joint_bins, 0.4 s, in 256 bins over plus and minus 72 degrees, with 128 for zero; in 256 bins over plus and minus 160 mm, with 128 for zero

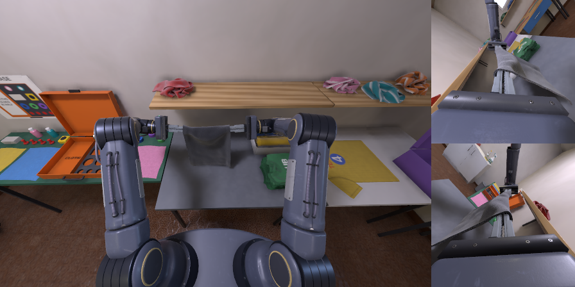R joints -4 53 -25 73 79 95 171, 578 -75 297, 0 99 -10, 49 9 86, 4. L joints 1 55 -35 66 81 108 172, 576 167 297, 1 -99 -10, -50 8 -86, 4. Torso joints 523. Base. Head 0 48. Camera 53 0 775, 67 0 -74, 0 -100 0

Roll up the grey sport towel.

123 118 120 168 121 123 111 0 126 116 127 169 110 118 109 0 127 128 128 128 128 128
